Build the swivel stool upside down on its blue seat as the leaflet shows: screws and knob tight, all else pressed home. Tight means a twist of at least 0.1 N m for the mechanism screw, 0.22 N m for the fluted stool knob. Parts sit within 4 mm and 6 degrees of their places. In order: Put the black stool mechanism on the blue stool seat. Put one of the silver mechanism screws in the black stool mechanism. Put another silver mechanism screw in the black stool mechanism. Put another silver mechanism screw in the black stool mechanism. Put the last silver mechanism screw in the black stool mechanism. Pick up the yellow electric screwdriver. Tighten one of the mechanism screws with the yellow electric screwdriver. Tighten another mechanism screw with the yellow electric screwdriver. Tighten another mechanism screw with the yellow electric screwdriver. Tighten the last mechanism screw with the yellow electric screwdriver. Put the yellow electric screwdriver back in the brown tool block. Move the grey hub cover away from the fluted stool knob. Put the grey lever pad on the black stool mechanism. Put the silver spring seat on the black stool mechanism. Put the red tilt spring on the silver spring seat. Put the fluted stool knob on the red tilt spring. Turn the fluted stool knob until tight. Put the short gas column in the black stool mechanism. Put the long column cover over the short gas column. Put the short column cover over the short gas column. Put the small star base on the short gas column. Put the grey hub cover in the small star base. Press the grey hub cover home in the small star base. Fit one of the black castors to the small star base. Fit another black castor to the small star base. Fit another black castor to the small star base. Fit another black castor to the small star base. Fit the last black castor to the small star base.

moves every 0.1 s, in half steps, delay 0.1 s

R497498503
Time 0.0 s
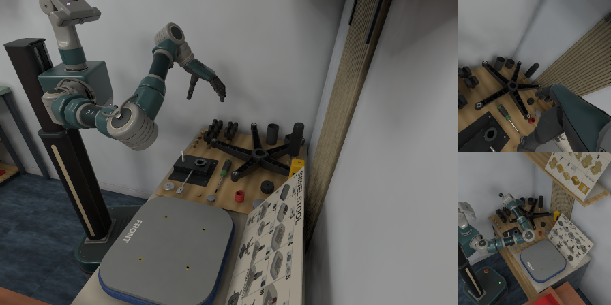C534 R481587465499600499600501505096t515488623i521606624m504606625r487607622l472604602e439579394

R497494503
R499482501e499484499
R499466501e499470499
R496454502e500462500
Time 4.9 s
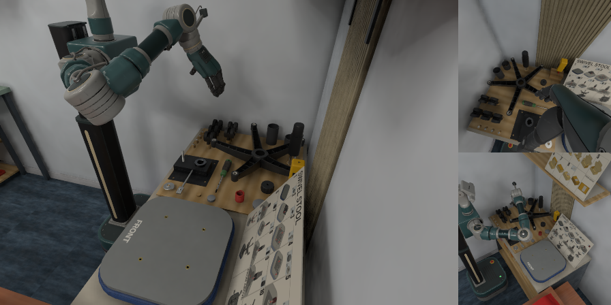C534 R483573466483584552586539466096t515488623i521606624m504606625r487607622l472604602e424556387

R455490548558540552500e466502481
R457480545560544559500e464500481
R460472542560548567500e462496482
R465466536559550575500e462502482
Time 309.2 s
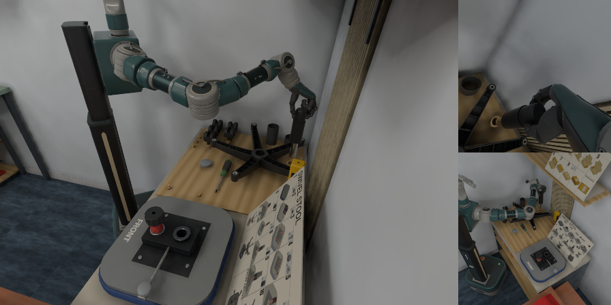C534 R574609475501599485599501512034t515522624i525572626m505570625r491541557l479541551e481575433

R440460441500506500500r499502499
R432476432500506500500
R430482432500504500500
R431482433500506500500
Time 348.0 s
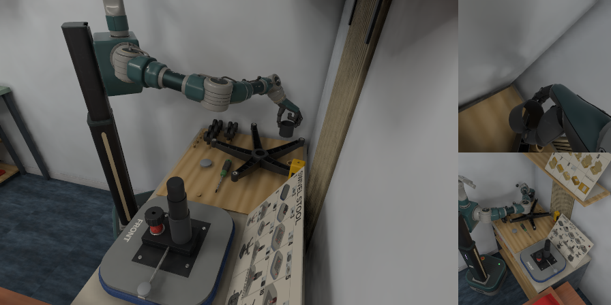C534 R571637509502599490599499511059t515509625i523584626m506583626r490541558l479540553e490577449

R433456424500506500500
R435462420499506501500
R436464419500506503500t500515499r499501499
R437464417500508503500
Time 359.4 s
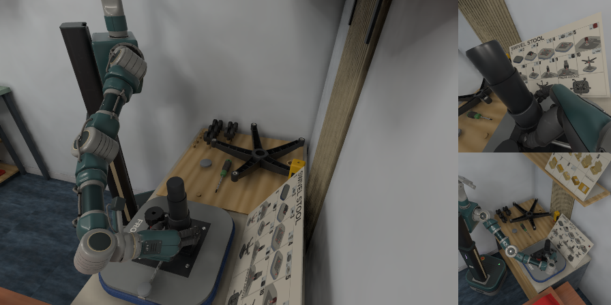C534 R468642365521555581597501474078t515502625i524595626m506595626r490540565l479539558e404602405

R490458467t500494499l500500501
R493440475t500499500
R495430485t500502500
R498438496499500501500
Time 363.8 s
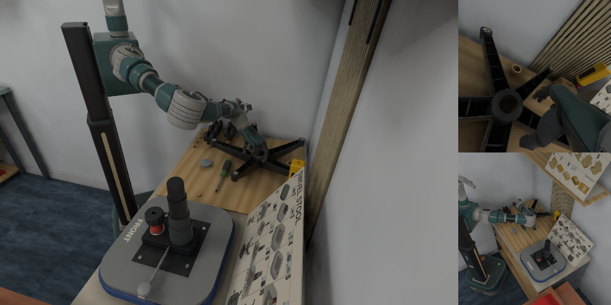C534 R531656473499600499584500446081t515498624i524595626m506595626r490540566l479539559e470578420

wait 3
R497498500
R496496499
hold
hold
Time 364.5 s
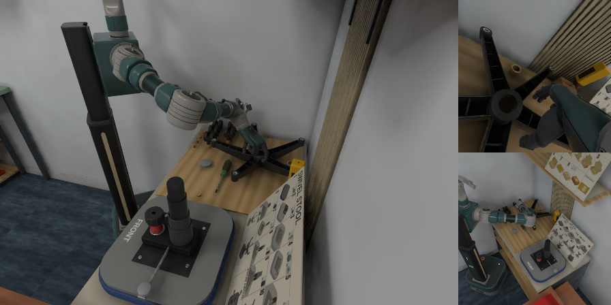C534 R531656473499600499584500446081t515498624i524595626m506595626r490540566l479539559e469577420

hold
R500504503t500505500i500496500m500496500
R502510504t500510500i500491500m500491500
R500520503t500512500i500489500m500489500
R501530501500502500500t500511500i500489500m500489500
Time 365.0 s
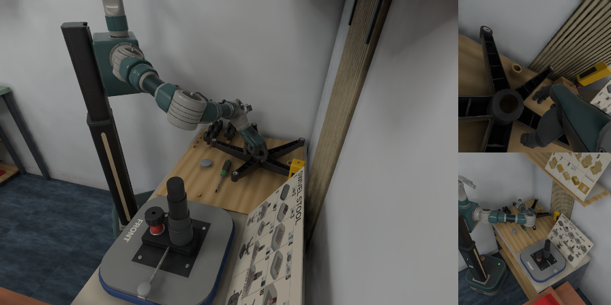C534 R531657473500600499584500446068t515505624i524588626m506589626r490540566l479539559e470578420

R499538501t500504500i500499500m500498499r500500499l500500499
R499540501t500499500i500499500m500498500r499500500l501500500
R497536500t500499500i500499500m500499500r499500500
R497528500t500504500i500496500m500496500r500500499l500500499
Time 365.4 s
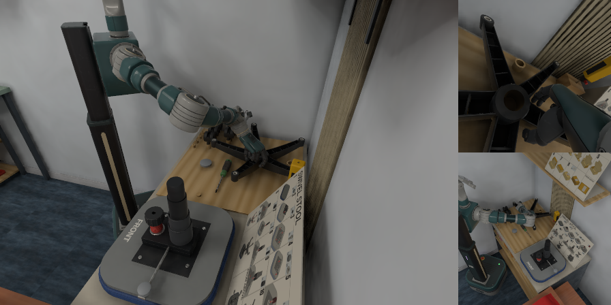C534 R532666473499600500584500445057t515511624i524583626m506583625r490540566l479539559e471581422

R497516500t500502500i500498500m500498500r501500500l500500501
Rt500502500i500499500m500498500l500500501
Rm501500500
Rm501500500
Rt500502500i500497500m500497500
Rt500505500i500495500m500495500
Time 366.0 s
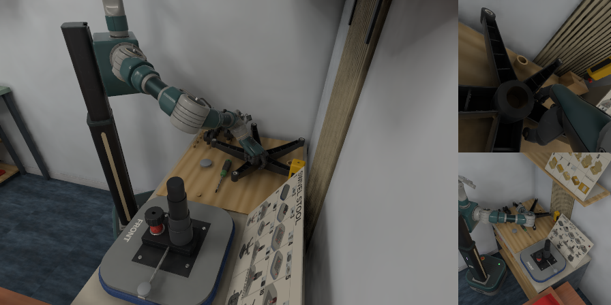C534 R531669473499600499584500445051t515513624i524580626m507580625r490540566l479539560e472583423

Ri500495500m499495500
Rt500504500i500494500m500495500
Rt500504500i500494500m500495500
Rt500504500i500497500m500495500
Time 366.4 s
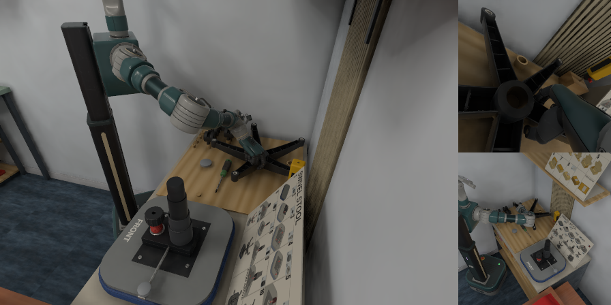C534 R531669473499600500584500445041t515518625i524575626m506574625r490540566l479539560e472583423

Rt500507499i500496499m500497499l500500499
Rt502523494i499488497m499490496r500500498l500500498
Rt503537487i498481494m499483493r500500497l501500497
Rt504539485i497479494m499481492
Rt504540485i497478494m499480493r500500497l501501497
hold
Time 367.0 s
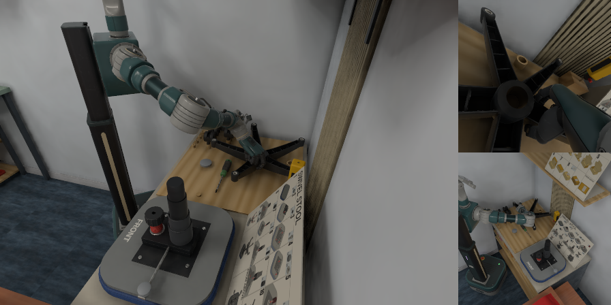C534 R531669473499600499584500445036t515521624i524572625m506572625r491540564l479539557e472583423

Rr500500497l500500498
Rm500480492r500500497l500500498
R497496500
R497484500r499500497l500501498
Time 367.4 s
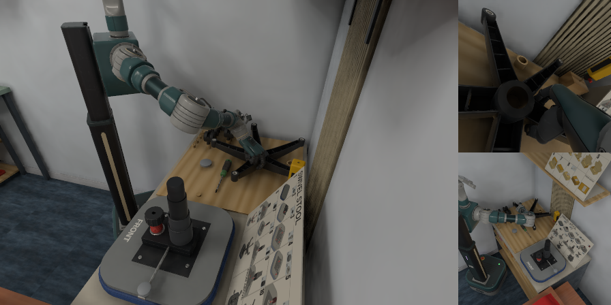C534 R531669473499600500584500446036t515521624i523572625m505571625r491540560l479540555e472583423

R496468502
R496452502499500499500
R492442500t504541484r500501499l500501498
R479430497
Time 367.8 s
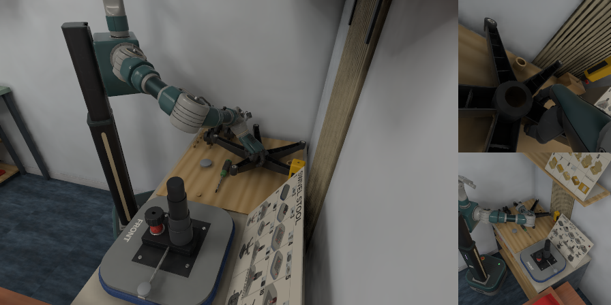C534 R531664474499600499584500446036t516520625i523572626m505570625r490540558l478541552e471581422

R466422493
R461420495t502541484r500502499
R462416498
R466424499
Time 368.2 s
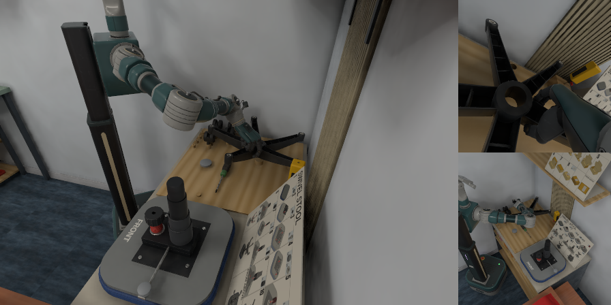C534 R525650472499600498584500445036t516520625i523572626m505570625r490541557l478541551e466576417

R470438500
R482464500
hold
hold
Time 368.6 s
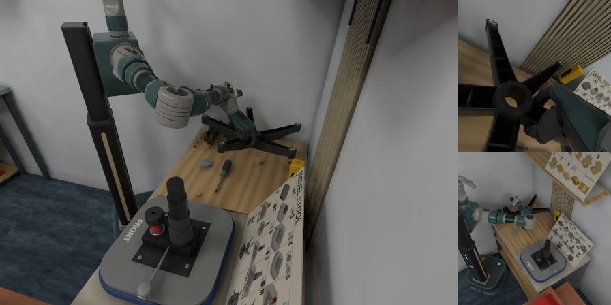C534 R520639472499600498584500445036t516520625i522572626m505570625r490542556l478542551e462572413

hold
Rt501541484i499478493m500482493r500501499
R496492502504500498500
R497490503e497486497
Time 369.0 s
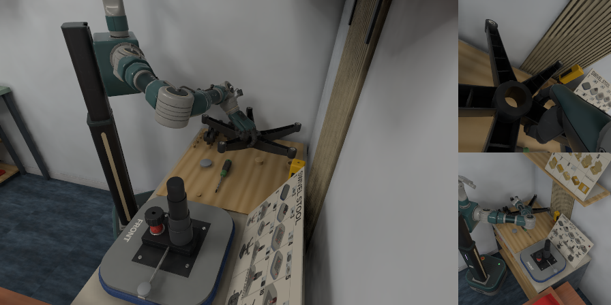C534 R520639472499600498584500445036t516520625i523572626m505570625r490543556l478542551e462572413

R499480501504500496500e496476496
R499464501e494470497
R496452502e493464496
R496444502e494456497
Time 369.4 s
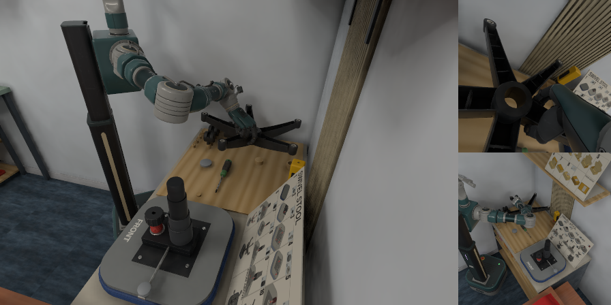C534 R520634472500600499584500445036t515520625i523572626m505570625r490543556l478542551e462568413

R496448502e494456497
R499450501e496456499
R499454501e497456500
R499450501e496456499
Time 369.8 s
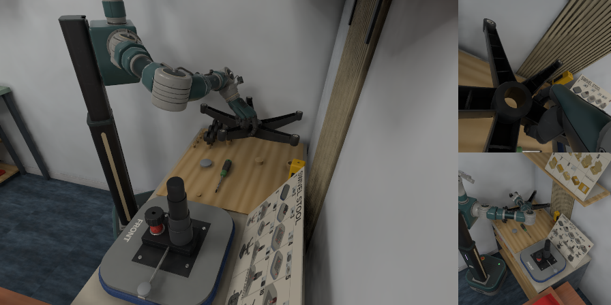C534 R520624472499600499584500445036t515520625i523572626m505570625r490543556l478542551e462559413

R496452502e496456499
R496452502e496456499
R497452500e494456497
R497452500e494456497
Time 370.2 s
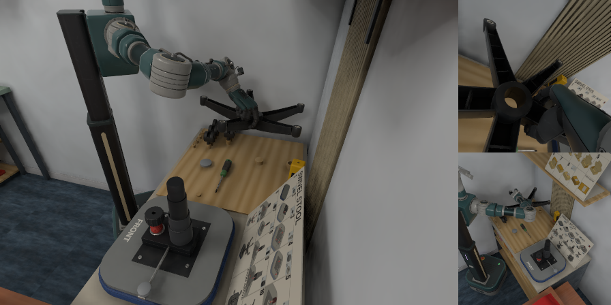C534 R520616472499600499584500445036t515520625i523572626m505570625r490543556l478542551e462550413

R497458500e496458499
R496468502e497464500
Rt501541484
hold
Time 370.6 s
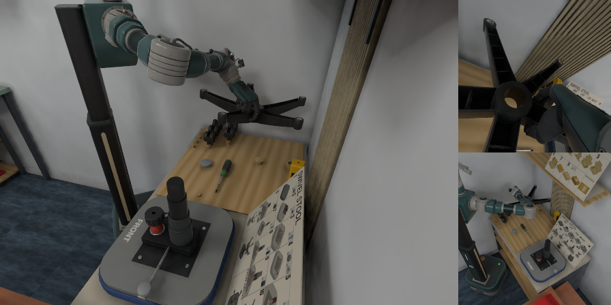C534 R520608472500600499584500445036t515520625i523572626m505570625r490543556l478542551e462542413

hold
hold
hold
B500500499
B498498491
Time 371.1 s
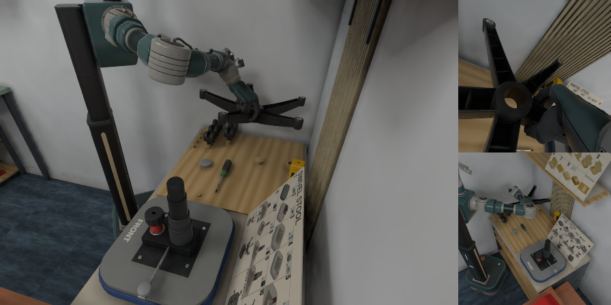C534 R520609472499600499584500445036t515520625i523572626m505570625r490543556l478542551e462542413

B495496477
B492494461
B489492447
B487490437
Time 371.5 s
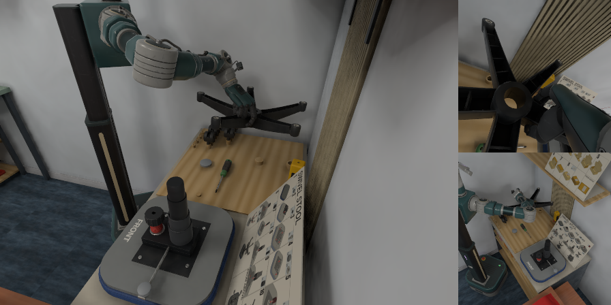C534 R514609458499600499579500439036t515520625i523571626m505570625r490543556l478542551e455541406

B485490430
B485490427
B485490428
B486490434
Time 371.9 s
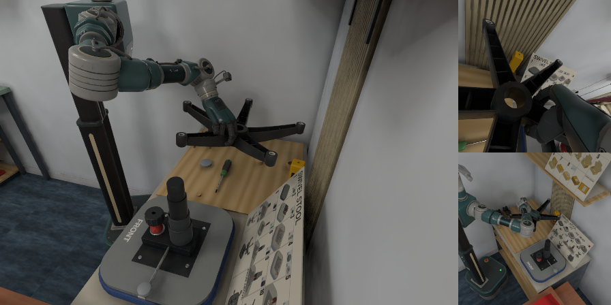C534 R495609426499600499565500424036t515520625i523571626m505570625r490543556l478542551e428541388

B488491442
B490493453
B493495466
B496497482
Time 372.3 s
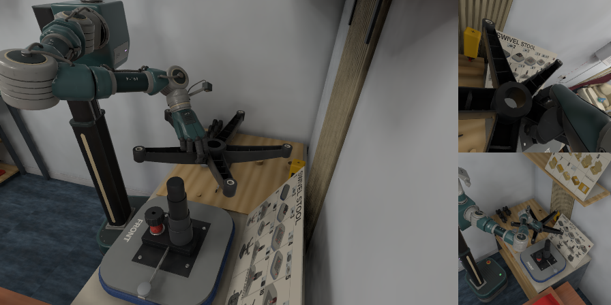C534 R476609403499600499551500414036t515520625i523572626m505570625r490543556l478542551e401542377

hold
hold
hold
hold
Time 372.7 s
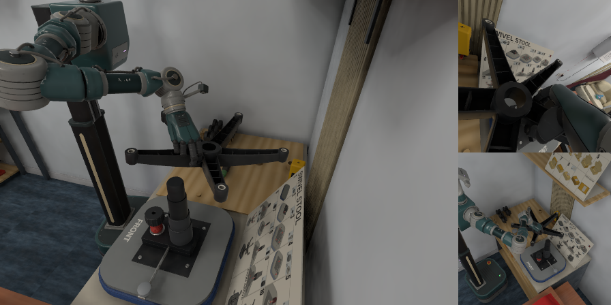C534 R474609402499600499550500413036t514520625i523571626m505570625r490543556l478542551e397542375

R494492500503500497500
hold
hold
R500494503
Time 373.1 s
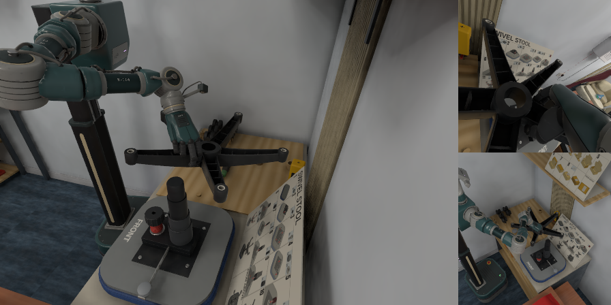C534 R474608401499600500550500413036t514520625i523571626m505570625r490543556l478542551e396541375

hold
hold
R492476488501494496500
R488458471503488494500
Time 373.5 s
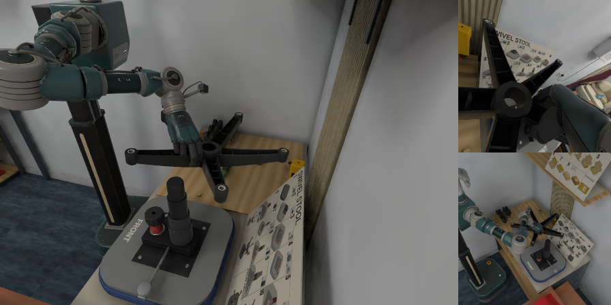C534 R474608401499600500551500414036t515520625i523571626m505570625r490543556l478542551e396541375

R485442454504482493500
R481436446505480494500
R481436440505478494500
R481444435504478493500
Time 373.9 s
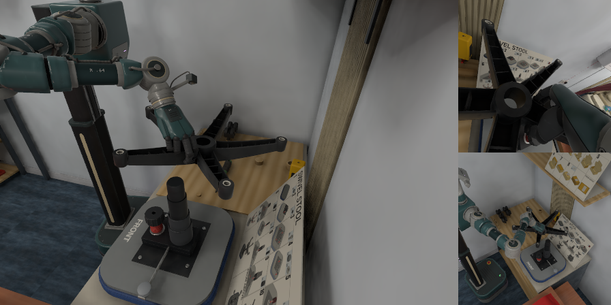C534 R471599392501600501560501420036t514520625i523571626m505570625r490543556l478542551e382537374

R479454428505478491500
R477462423505478491500
R477462423504478493500
R477460426505478494500e451492513
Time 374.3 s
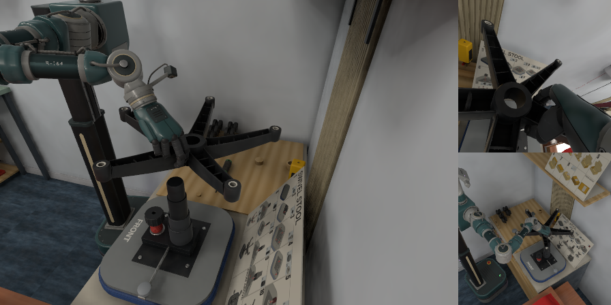C534 R467589375504600505574500433036t514520625i523571626m505570626r490543556l478542551e366532375

R479456428505478494500e461500511
R479458433504478493500
R482486449504484493500
R487516467504490496500
